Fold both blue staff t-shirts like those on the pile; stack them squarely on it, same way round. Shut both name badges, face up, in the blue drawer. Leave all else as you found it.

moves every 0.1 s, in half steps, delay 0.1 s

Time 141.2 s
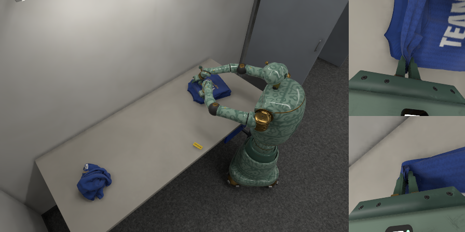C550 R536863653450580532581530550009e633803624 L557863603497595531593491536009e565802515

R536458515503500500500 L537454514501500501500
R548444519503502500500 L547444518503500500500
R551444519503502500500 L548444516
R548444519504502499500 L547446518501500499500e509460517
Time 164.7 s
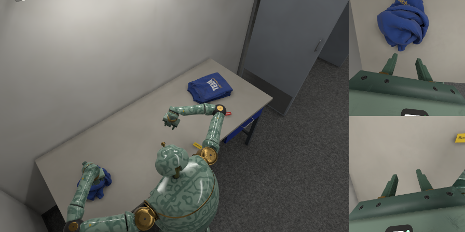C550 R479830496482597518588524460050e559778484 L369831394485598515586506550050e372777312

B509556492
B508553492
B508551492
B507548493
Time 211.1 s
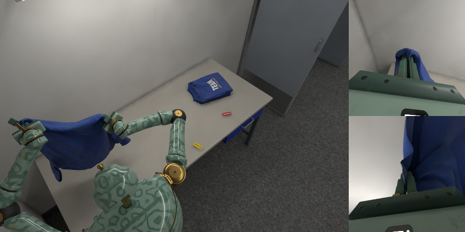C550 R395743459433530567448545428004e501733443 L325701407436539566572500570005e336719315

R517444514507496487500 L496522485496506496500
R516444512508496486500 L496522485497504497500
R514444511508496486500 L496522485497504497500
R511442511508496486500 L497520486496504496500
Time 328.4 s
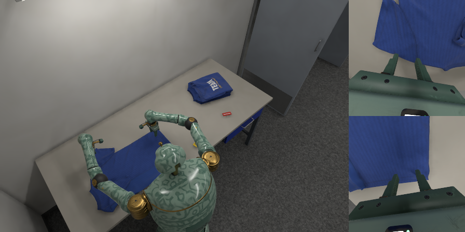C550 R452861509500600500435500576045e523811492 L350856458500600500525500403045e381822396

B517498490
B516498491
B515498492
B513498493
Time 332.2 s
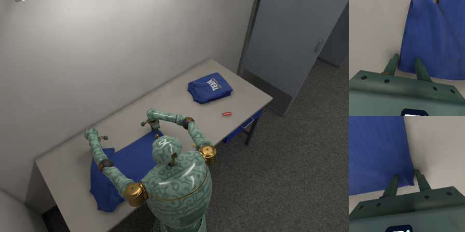C550 R451880525500600500438500579045e519821499 L347879481500600499503499400044e385826419

R500502500 L500502500
hold
hold
R503502497501500498493 L500502497503500500493
R504502495501500498487 L501502493503500500488
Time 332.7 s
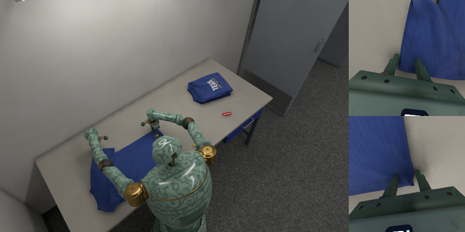C550 R451880525500600500438500579038e519821499 L347879480500600500503500400037e385826419

R505500494 L499502492
R505502494502500501493 L501502493500500500494
R505502494 L502502491
R504502493500500500495 L501502493500500500494
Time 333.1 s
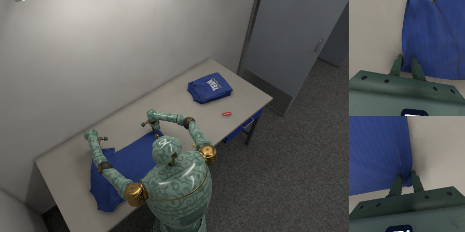C550 R452880524500600501438499579025e520822500 L347879479500600500504500400026e383829416

R504502493 L499502492
R505502494500500500494 L499502492500500500494
R505502494 L501502490
R505502494500500500495 L499502492500500500495
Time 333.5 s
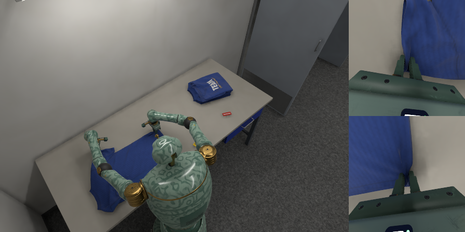C550 R453880523500600501438499579014e522822500 L347879478500600500503500400014e382830414

R505502494 L499502492
R505502494500500500497 L501502493498500499497
R505502494 L502502491
R505502494 L501502493
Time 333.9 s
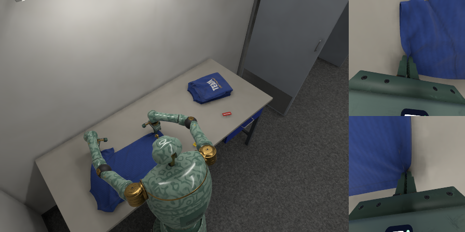C550 R454880522500600501438499579003e523822501 L347879476500600500503500400004e382831413

L499502494
hold
L500502497500500500496
hold
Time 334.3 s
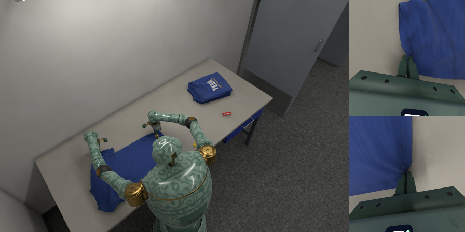C550 R454880521500600501438499579003e524822501 L347879476500600500503500400004e381831412

hold
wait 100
R503492497 L501478493500494500500
R504482495 L502456488500488500500
R504476495 L504444485500486500500
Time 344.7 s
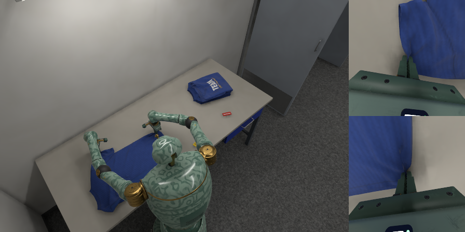C550 R454879521500600501438500579003e524821501 L347876475500600500506500400004e380831411

R504476495 L510446482500486500500
R505476494 L516450474500482500500
R506476490 L521452465498476499500
R507476488 L527452458498474499500e464480446
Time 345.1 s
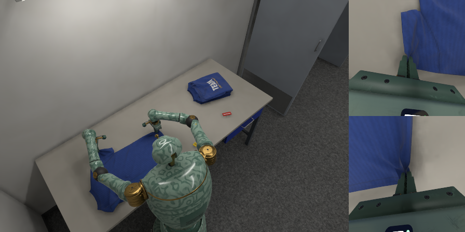C550 R455874520500600500438500579003e526818502 L349865471499600501519501402004e375830404

R510478488 L534454450498476499500e457466433
R510480488 L536466444500476497500e461468431
R510482488 L538474446500476497500
R510486488 L538482448500478497500
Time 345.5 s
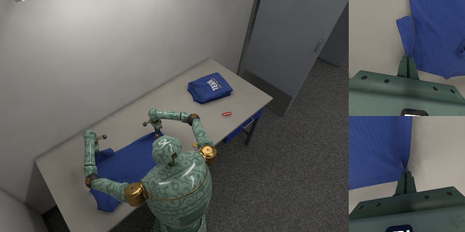C550 R457869518500600501438499579003e528815503 L356857460499600501537501407004e367824390

R510490488 L535488451498480499500
R510492488 L534492453498480499500
R510492488 L533494454498480499500
R510492488 L534494456500480497500
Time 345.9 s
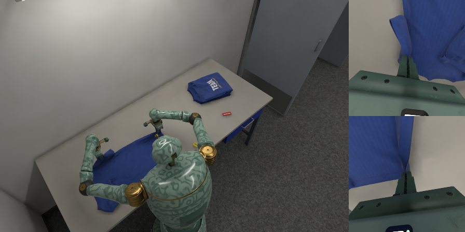C550 R459867515500600501438499579003e531814504 L364854450499600501550501414004e364821379

R509494489 L536496454500480497500
R510496488 L534496456498482499500
R509496489 L532498459498484499500
R506498492 L522498474498488499500
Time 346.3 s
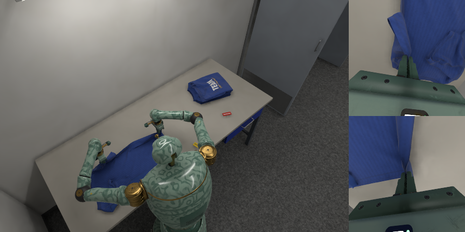C550 R461866513500600500438500579003e533813504 L371854440499600500561501421004e363818370

hold
hold
hold
hold
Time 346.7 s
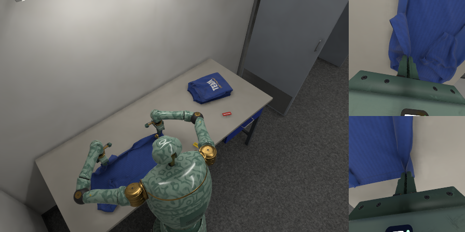C550 R461866512500600500438500579003e534813504 L373854438500600500564500423004e362817369

hold
hold
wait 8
R504494498 L496476492500496500500
R508488494 L491454482500492500500
